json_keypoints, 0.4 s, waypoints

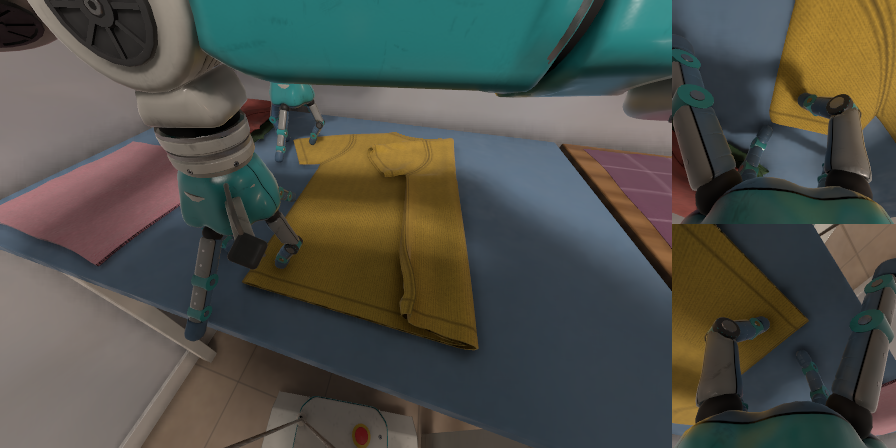R 301 129 813, 0 0 -100, 15 99 0, 46, tips 0 -30 123, 96 0 109, 0 30 123, -97 0 108. L 608 161 813, 8 -2 -100, -15 -99 1, 45, tips 0 29 123, 96 0 108, 0 -29 124, -92 0 112. Base. Head 9 46. Camera 156 12 1030, 69 10 -72, 15 -99 0
{"right": {"points": [300.6, 129.0, 933.0, 295.9, 96.6, 812.9, 305.9, 162.3, 813.2], "thumb": [0.0, -30.0, 122.7], "index": [96.1, 0.0, 108.7], "middle": [0.0, 29.9, 123.2], "ring": [-96.6, 0.0, 108.2]}, "left": {"points": [598.5, 163.4, 932.9, 602.7, 129.1, 813.5, 612.4, 193.1, 813.0], "thumb": [0.0, 29.1, 123.2], "index": [96.1, 0.0, 108.5], "middle": [0.0, -29.1, 123.5], "ring": [-92.1, 0.0, 112.1]}, "base": [0.0, 0.0, 0.000], "head": [0.151, 0.801]}

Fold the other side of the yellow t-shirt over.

{"right": {"points": [300.4, 122.4, 930.7, 296.7, 97.9, 810.5, 304.6, 149.2, 811.0], "thumb": [0.0, -22.6, 123.6], "middle": [0.0, 21.3, 123.2], "ring": [-96.6, 0.0, 108.3]}, "left": {"points": [597.6, 157.6, 929.2, 602.7, 131.9, 809.6, 609.9, 179.4, 809.4], "thumb": [0.0, 21.5, 123.1], "index": [96.4, 0.0, 108.2], "middle": [0.0, -20.5, 123.5], "ring": [-96.1, 0.0, 108.2]}}
